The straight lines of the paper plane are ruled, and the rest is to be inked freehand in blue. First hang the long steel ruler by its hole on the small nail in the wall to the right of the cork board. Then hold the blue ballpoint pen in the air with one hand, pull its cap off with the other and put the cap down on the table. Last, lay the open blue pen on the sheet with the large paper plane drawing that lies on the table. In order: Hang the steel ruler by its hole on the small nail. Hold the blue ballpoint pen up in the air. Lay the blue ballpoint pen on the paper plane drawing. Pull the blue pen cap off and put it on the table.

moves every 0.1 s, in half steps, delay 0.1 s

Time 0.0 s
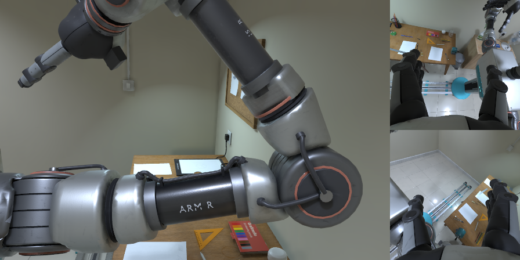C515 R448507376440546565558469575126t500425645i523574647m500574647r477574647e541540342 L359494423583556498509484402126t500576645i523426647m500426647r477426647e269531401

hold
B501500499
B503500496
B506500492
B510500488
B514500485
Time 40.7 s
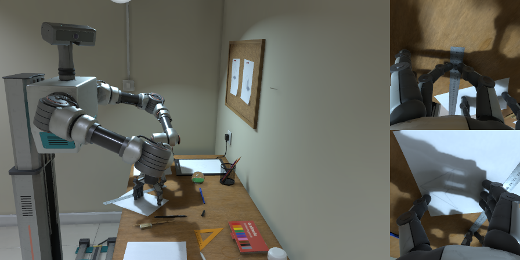C515 R453669562500600500410500544100t500441645i523559647m500558646r477559646e468589483 L459669598501600499561498421006t500513645i523412640m500489646r477412640e442579674

R531508521502476500500
R533508516500476500500i500499500r500498501 Li500501500r500501500
R535508514500476500500
R537508510500476500500t500498500 Li500501500r500501500
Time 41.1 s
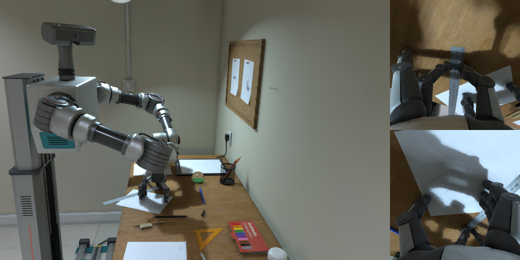C515 R459669565500600500405500530099t500441645i523559647m500558646r477559647e469588486 L459669598501600499561498421006t500513645i523415642m500489646r477415642e442579674

R536508506500476500500i500499500 Li500503502r500503502
R538510502500476500500r500497501 Li500505502r500505502
R538510500500476500500
R540508498500476500500t500497499r500497500
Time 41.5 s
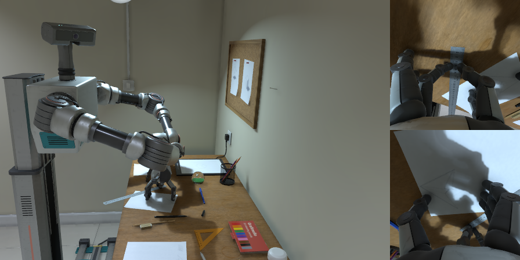C515 R467669567500600500401500510099t500441645i523559646m500558646r477559647e469586487 L459669598501600499561498421006t500513645i523419644m500489646r477419644e442579674

R540508496500476500500t500497499i500499500 Li500503501r500503501
R540508494498476500500t500497500r500497500
R536508494498478498500i500499500
R530508495500482498500
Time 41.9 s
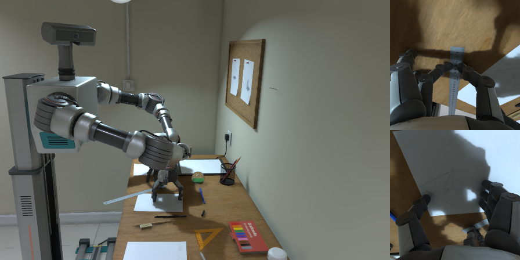C515 R474669566499600500400499495100t500440645i523558646m500558646r477558646e470585487 L459669598501600499561498421006t500513645i523422645m500489646r477422645e442579674

R520510495500488500500i500499501r500497501
R512510497
hold
hold
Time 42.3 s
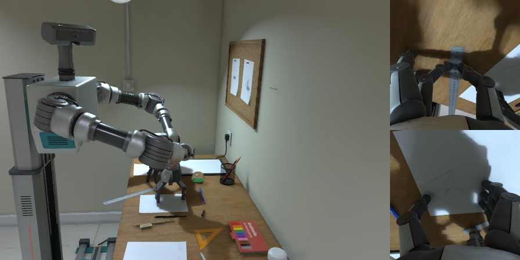C515 R477669566499600500401499488100t500440645i523558647m500558646r477558647e470585487 L459669598501600499561498421006t500513645i523422645m500489646r477422645e442579674

R504508498
hold
hold
Rr500498500 L502502500500500500500
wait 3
R502506500r500499500
R502498500 Lt500493497i500496498m500510495r500496498
R502480500 Lt500500499i500487493m500502498r500487493
R496460498500502498500t500501500r500501500 L500498500t500506500i500479487m500494500r500479487
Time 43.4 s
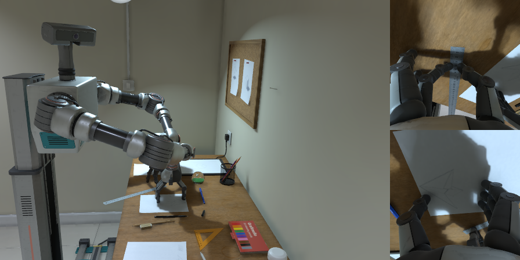C515 R477669566499600500401499488101t500439645i523558647m500558646r477557647e470585487 L459669598501600499561498421006t500513645i523421644m500489646r477421644e442579674

R468460496500514498500i500501500 L498482502t500507501i500485490m500493501r500485490
R440474495500526500500 L498460504t500507501i500489492m500492501r500489492
R426490494500534500500r500501500 L503436516496504498500i500493495m500494501r500493495
R422502492500536502500 L510420532492508496500t500502500
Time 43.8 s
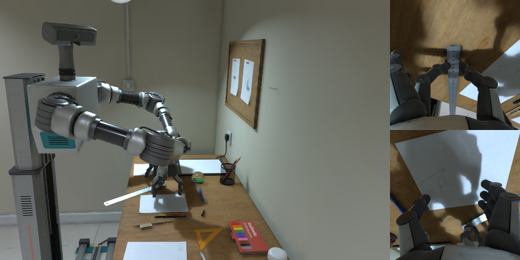C515 R471662565501600500400501498101t500440645i523558647m500558646r477557647e471581485 L459665598501600499561498421018t500518645i523402633m500483647r477402633e442576675

R420508494500536502500 L516420551484512495500i500498498r500498498
R418508494500536500500 L521428569478516491500m500501500
R418508494498536500500 L526432577475518489500m500502500
R418508494498536502500e494522510 L526432579475518489500
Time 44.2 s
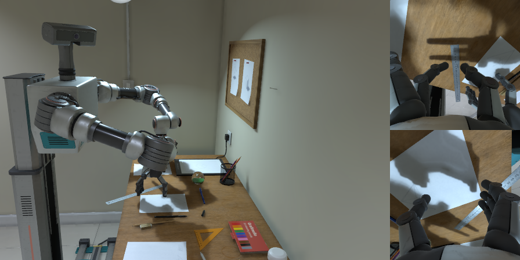C515 R453662563501600501403501525101t500440645i523558647m500558646r477558647e469585484 L463648608506599487554486417023t500520645i523398630m500480647r477398630e431568691

R420508492500538502500e493524512 L526434579475518489500
R420508492500538500500 L526434579475520489500
R420508492500536500500 L526434579477520489500
R420508492500536502500 L528436579475518489500
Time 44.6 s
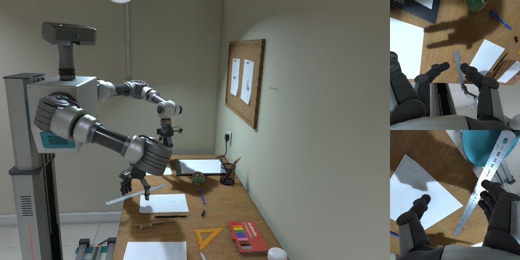C515 R435664562501600500414501551101t500440645i523558647m500558646r477558647e468591486 L468633625511594468540467415021t500520645i523398629m500481647r477398629e410564707

R422508494500536502500 L528438575475518489500
R426508494498534500500 L525440571477518489500
R438508493498528500500e475550517 L521448561482516491500
R454506496500522500500e470554505 L514462545486512493500
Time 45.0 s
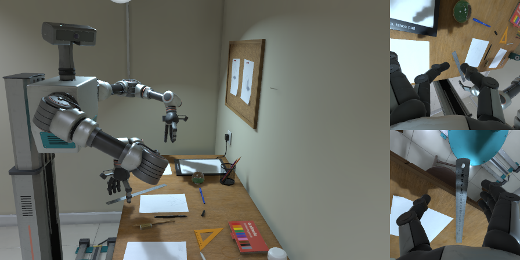C515 R418666560501600500431500572101t500440645i523558647m500558646r477558647e464601491 L474618641513586451525449417021t500520645i523398629m500481647r477398629e396563713

R476502497500512500500e480536499 L509482524492506496500
R492500498
hold
hold
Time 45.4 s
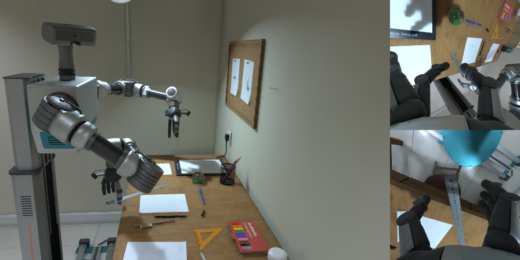C515 R412666559501600500438501579101t500440645i523558647m500558646r477558647e459609491 L476613648513582444519443420021t500520645i523398629m500481647r477398629e393563714

hold
hold
Rt500499500i500503499r500503500
Rt500495501i500511498m500504501r500510499 L500500500
Rt500493501i500525494m500510501r500525494
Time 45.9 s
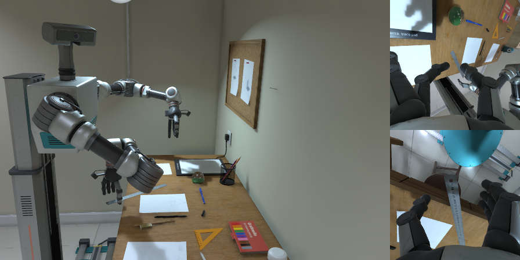C515 R412666559501600500438501579102t500439645i523560647m500559646r477559647e459609491 L476613647513582444519443420021t500520645i523398629m500481647r477398629e393564714

Rt500490501i500535488m500511501r500535487
Rt500489500i500532485m500511500r500532485
Ri500519487r500521488
Rt500496499i500508493
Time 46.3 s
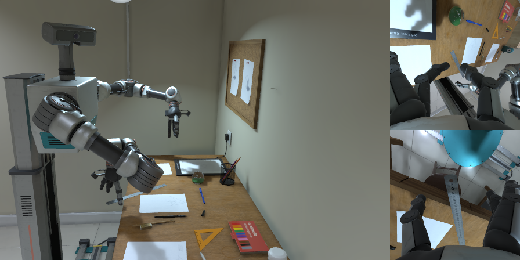C515 R412666559501600500438501579126t500427646i523598633m500573647r477597634e459609491 L476613647513582444519443420021t500520645i523398629m500481647r477398629e393564714

Rt500498499i500504496r500503497
Ri500504496
Rt500505500i500504497m500494500
Rt500511500m500488500
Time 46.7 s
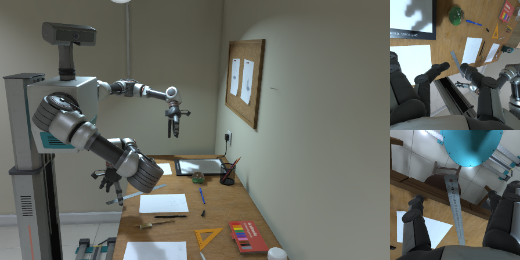C515 R412666559501600500438501579126t500425645i523599632m500574647r477599632e460609491 L476613647513582444519443420021t500520645i523398629m500481647r477398629e393564714

Rt500511500m500489500
Rt500509499m500490499
Rt500507499m500490499
Rt500506499m500489499
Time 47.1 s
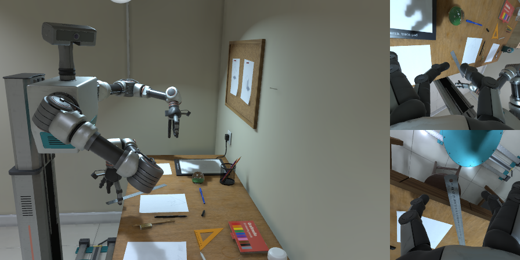C515 R412666559501600500438501579104t500438645i523602629m500559647r477598633e460609491 L476613647513582444519443420021t500520645i523398629m500481647r477398629e393564714

Rt500506500m500488500
Rt500507500m500487497
Rt500508500m500487492
Rt500509500m500487486
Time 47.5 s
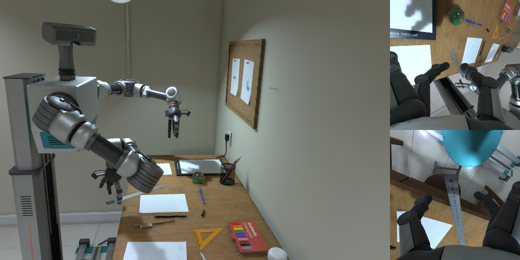C515 R412666559501600500438501579081t500444645i523603629m500543645r477598633e460609491 L476613647513582444519443420021t500520645i523398629m500481647r477398629e393564714

Rt500509500m500488488
Rt500509496m500491492
Rt500509493m500497497
Rt500509490m500497499
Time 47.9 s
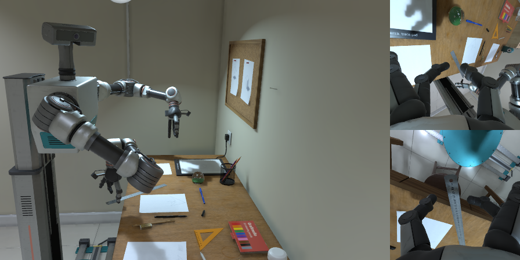C515 R412666559501600500438501579057t500455644i523603629m500529631r477598633e460609491 L476613647513582444519443420021t500520645i523398629m500481647r477398629e393564714

Rt500511487
Rt500511490
Rt500504499i500499501m500497499
Rt500499504i500496503m500494498r500502498
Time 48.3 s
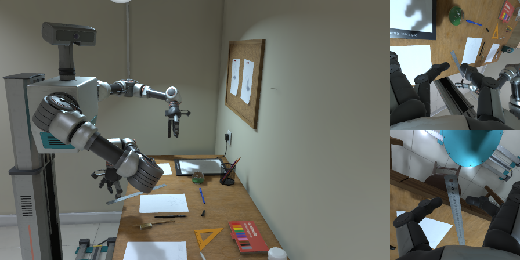C515 R412666559501600500438501579041t500468630i523603629m500527631r477598633e460609491 L476613647513582444519443420021t500520645i523398629m500481647r477398629e393564714

Rt500497501i500500499m500501500r500504496
Rt500502497i500501499m500502501
hold
Rt500503497
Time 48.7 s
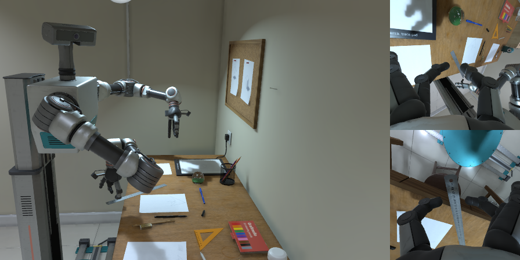C515 R412666559501600500438501579041t500468631i523602629m500526630r477598634e460609491 L476613647513582444519443420021t500520645i523398629m500481647r477398629e393564714

hold
Rt500502499
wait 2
R504510502500498500500t500501500
R512524503500492500500
R514534503500490500500
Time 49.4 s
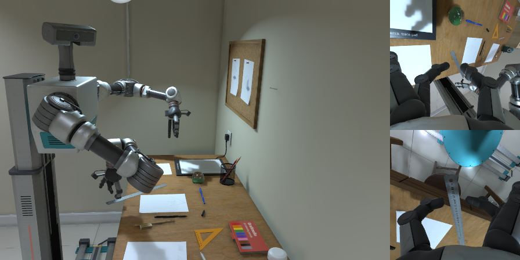C515 R412667560501600500438501578038t500471629i523602629m500527631r477598634e459609491 L476613647513582444519443420021t500520645i523398629m500481647r477398629e393564714

R508534502
R502524500500498500500
hold
R500502502
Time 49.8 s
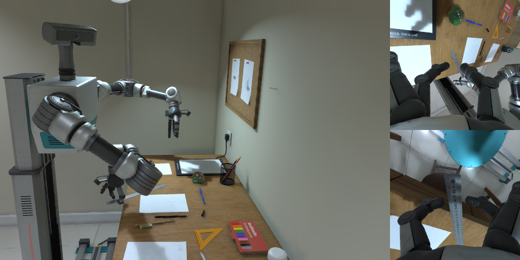C515 R414674560501600500434501575038t500471629i523602629m500527631r477598634e458610490 L476613647513582444519443420021t500520645i523398629m500481647r477398629e393564714

hold
R500500500
Rt500505500m500495500
hold
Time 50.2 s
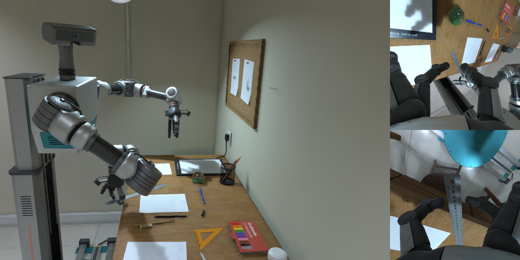C515 R414674560501600500434501575038t500471629i523602629m500527631r477598634e458610490 L476613647513582444519443420021t500520645i523398629m500481647r477398629e393564714

Rm500495500
Rt500503500m500495500
Rt500503500m500495500
Rt500503500m500495500
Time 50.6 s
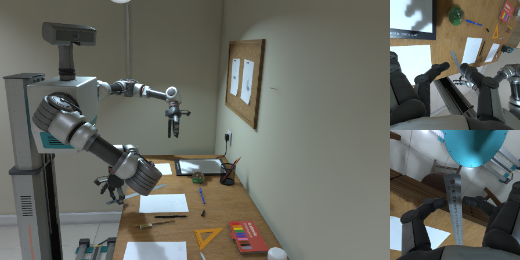C515 R414674560501600500434501575025t500476629i523602629m500519631r477598634e458610490 L476613647513582444519443420021t500520645i523398629m500481647r477398629e393564714

Rt500503500m500495500
Rt500504500m500495500
Rt500500499m500497499
Rt500502498i500496503m500496497r500503498
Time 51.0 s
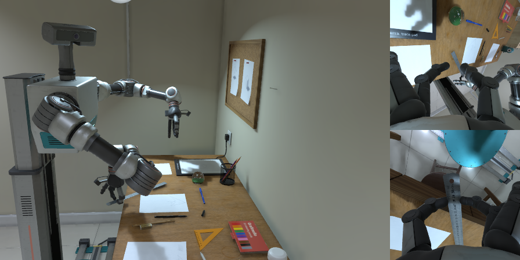C515 R414674560501600500434501575019t500479630i523602629m500515631r477598634e458610490 L476613647513582444519443420021t500520645i523398629m500481647r477398629e393564714

Rt500501498i500494505r500501499
Rt500504499i500494505m500495498r500499500
Ri500495504r500498502
Ri500494504r500495504
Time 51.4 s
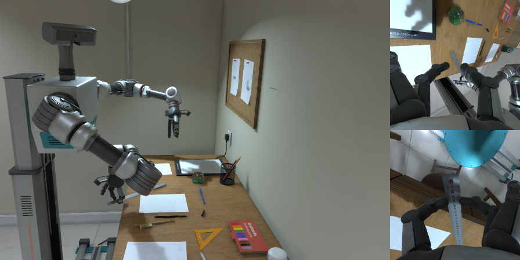C515 R414674560501600500434501575018t500479628i523597634m500515630r477597633e458610490 L476613647513582444519443420021t500520645i523398629m500481647r477398629e393564714

Rr500494504
Ri500497502r500497502
Rr500498501
R506494496498496502500
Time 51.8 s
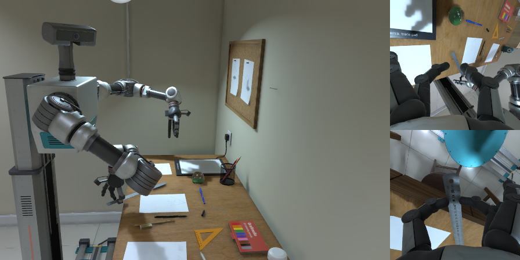C515 R414674560501600500434501575017t500480628i523592637m500515630r477592637e458610490 L476613647513582444519443420021t500520645i523398629m500481647r477398629e393564714

R513478487494492506500
R525462479490488510500t500503499i500499501m500494498r500499501
R537446472485482515500
R551440468483476517500
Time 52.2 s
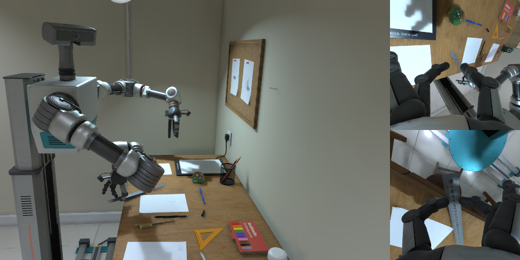C515 R418668557495600494429501570017t500480629i523591638m500514631r477592638e461606488 L476613647513582444519443420021t500520645i523398629m500481647r477398629e393564714

R560444465481472515500e529436483
R568452467483468513500
R575456468482466511500
R577458472484466509500
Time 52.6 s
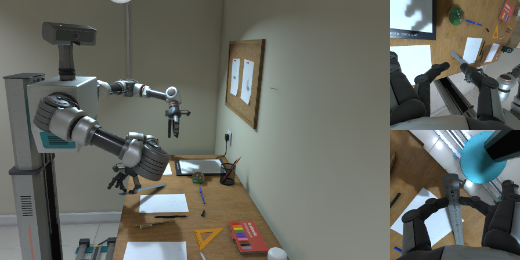C515 R431656549488597480415500552017t500480629i523591638m500514631r477591638e466593484 L476613647513582444519443420021t500520645i523398629m500481647r477398629e393563714

R577460478484466507500
R577462484482466505500e523426521
R578464492482466503500e524420531
R578466498484464503500e520414537
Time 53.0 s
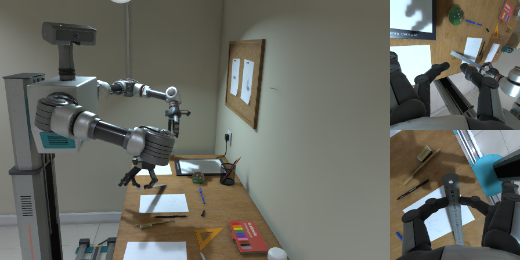C515 R448647544490593465404500529017t500480629i523591638m500514631r477591638e471580484 L476613647513582445519443420021t500520645i523398629m500481647r477398629e393563714

R578468502486464501500e514426537
R578468508486464499500e508440544
R575468512486464501500e504438550 Le500502500
R573468519486464499500e502442552 Le502496500
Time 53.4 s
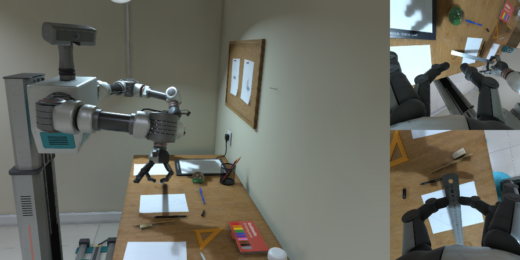C515 R466640545500588453400501502017t500480629i523591638m500514631r477591638e474565492 L476613647513582445519443420021t500520645i523398629m500481647r477398629e393563714

R571470525486464497500e497442560
R568470531486464497500e493444564 Le496496500
R564468535486464495500
R558468539486464495500
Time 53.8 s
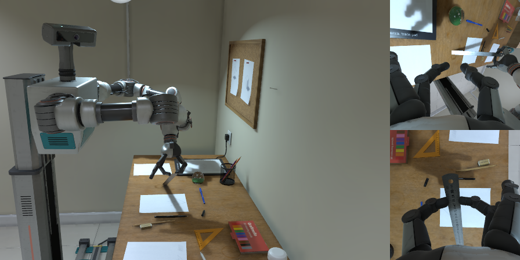C515 R481633550514583446403500475017t500480629i523591638m500514631r477591638e473552505 L476613648513582444519443420021t500520645i523398629m500481647r477398629e393563714

R552472544486464493500
R548470548488466493500
R545470552488466491500
R539472554488464491500
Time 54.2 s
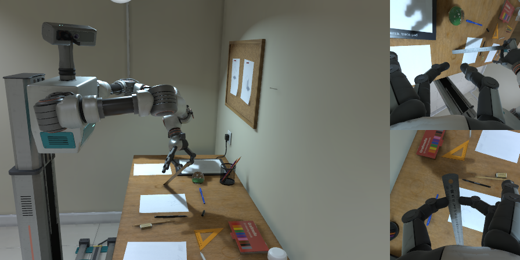C515 R493626560532576443413500451017t500480629i523591638m500514631r477591638e471546517 L476613647512582444519443420021t500520645i523398629m500481647r477398629e393563714

R531472557487464489500
R525472557487464489500
R521472559489464488500
R515472559489464488500e482486537
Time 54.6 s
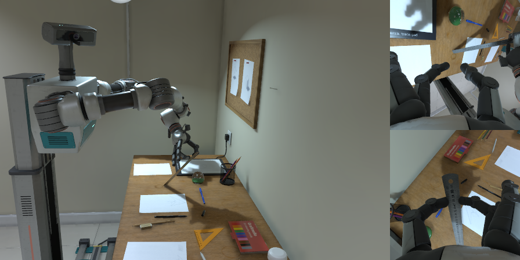C515 R500620573553567448429500429017t500479629i523591638m500514631r477591638e467542529 L476613647512582444519443420021t500520645i523398629m500481647r477398629e393563714

R509472558491464486500e484488533
R503472558491466484500
R497474556491466484500
R489474555493464486500
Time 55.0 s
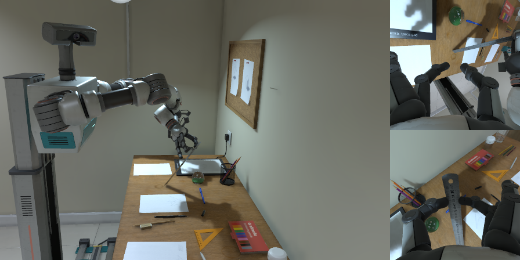C515 R502614586571557459450501413017t500479629i523591638m500514631r477591638e462539537 L476613647512582444519443420021t500520645i523398629m500481647r477398629e393563714

R485474553493464484500
R480476549495466484500e491492512
R476476545495466484500e494494506
R478472539497466482500e488480509
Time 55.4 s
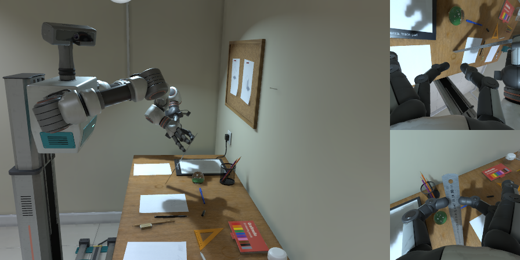C515 R499608597585547478474500403017t500479629i523591638m500514631r477591638e459535541 L476613648513582444519443420021t500520645i523398629m500481647r477398629e393563714

R480466535497468478500e492482502
R485456527497472474500e498486496
R497448516499476472500
R516438501500482468500
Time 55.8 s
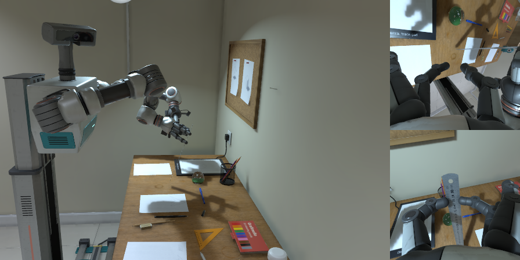C515 R495599605595531498497500400017t500479629i523591638m500514631r477591638e457532542 L476613648513582444519443420021t500520645i523398629m500481647r477398629e393563714

R533428484500486468500
R551428468501490472500
R564436451501494480500
R573442440501498488500
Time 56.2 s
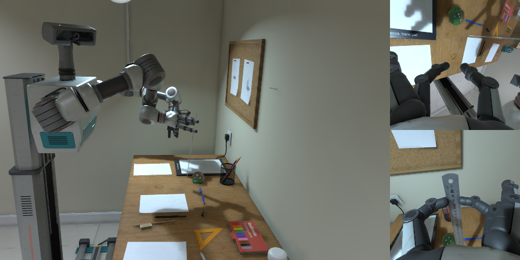C515 R506582599599508508508500400017t500480629i523591638m500514631r477591638e456520534 L476613648513582444519443420021t500520645i523398629m500481647r477398629e393563714

R575446438500500492500
R575448436500500492500
R575450436502500494500
R577450436502500494500
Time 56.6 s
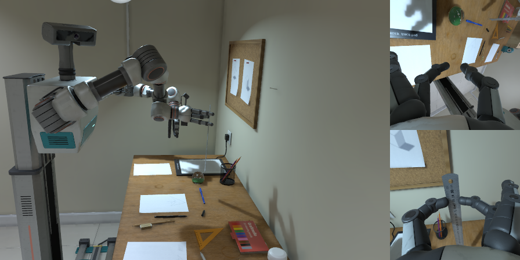C515 R520572587600503508508500400017t500480629i523591638m500514631r477591638e458514523 L476613647513582444519443420021t500520645i523398629m500481647r477398629e393563714

R577452436
R579454434500500496500e499478438
R579454436
R577456436
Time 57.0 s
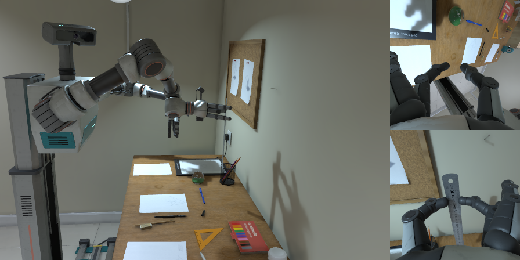C515 R538561573600499508508500400017t500480629i523591638m500514631r477591638e459509508 L476613647513582444519443420021t500520645i523398629m500481647r477398629e393563714

R577458434
R577458434
R575460436e496496456
R566466447
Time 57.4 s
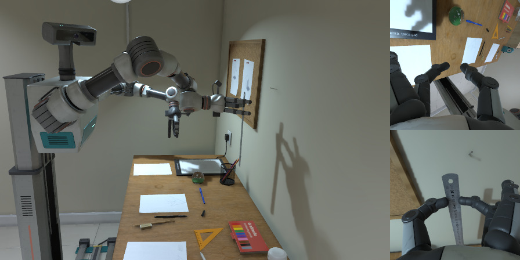C515 R555552559600499508508500400017t500480629i523591638m500514631r477591638e459508495 L476613647513582444519443420021t500520645i523398629m500481647r477398629e393563714

R548474462
R529482475
R513492487
R506496496
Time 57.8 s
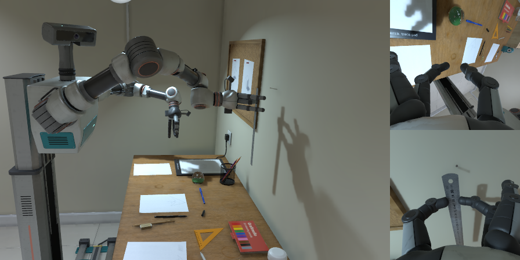C515 R564547551600499508508500400017t500480629i523591638m500514631r477591638e459508490 L476613647513582444519443420021t500520645i523398629m500481647r477398629e393563714

hold
hold
hold
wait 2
R518488495
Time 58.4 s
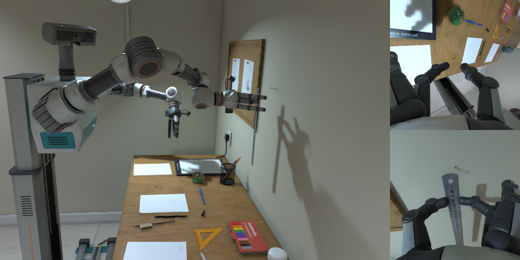C515 R565547551600499508508500400017t500480629i523591638m500514631r477591638e459508490 L476613647513582444519443420021t500520645i523398629m500481647r477398629e393563714

R536478490
R537478488
R530482491
R518488495
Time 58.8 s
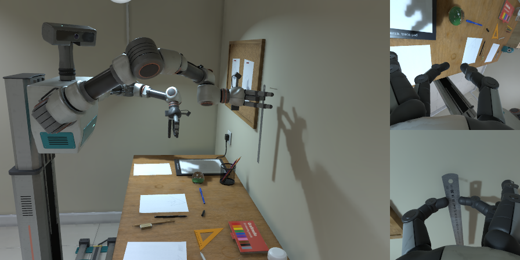C515 R571543549600499508508500400017t500480629i523591638m500514631r477591638e459509490 L476613647513582444519443420021t500520645i523398629m500481647r477398629e393563714

R508494500
hold
hold
hold
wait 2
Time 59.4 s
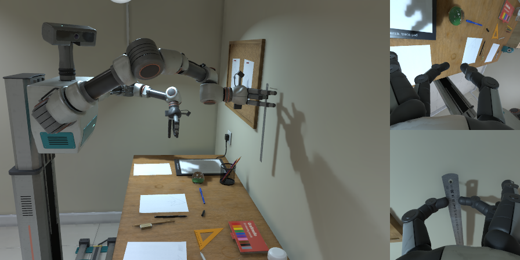C515 R573542549600499508508500400017t500480629i523591638m500514631r477591638e460509490 L476613647513582444519443420021t500520645i523398629m500481647r477398629e393563714

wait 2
R502500500
R504502500
R506502500
R506502502
R508504502
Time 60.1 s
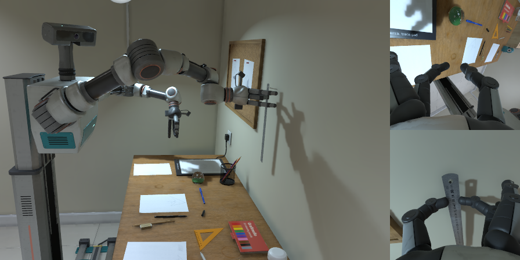C515 R574542549600499508508500400017t500480629i523591638m500514631r477591638e460510490 L476613647513582444519443420021t500520645i523398629m500481647r477398629e393563714

R510506504e503504512
R512506503
R512506503
R510506502
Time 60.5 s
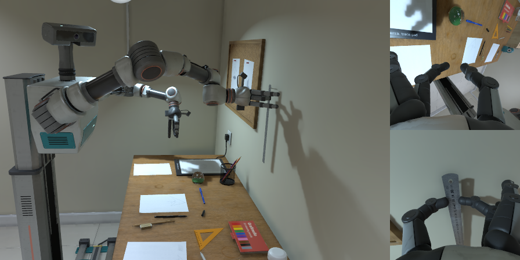C515 R576544549600499508508500400017t500480629i523591638m500514631r477591638e461511493 L476613648513582444519443420021t500520645i523398629m500481647r477398629e393563714

R510504500
R510502502
R508502502
R508502502
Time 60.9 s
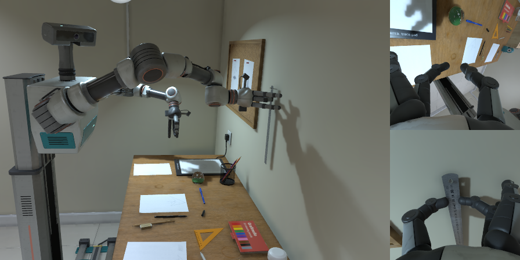C515 R578544549600499508508500400017t500480629i523591638m500514631r477591638e462513494 L476613647513582444519443420021t500520645i523398629m500481647r477398629e393563714

R510504502
hold
hold
hold
Rt500503499i500501499m500497498r500501499
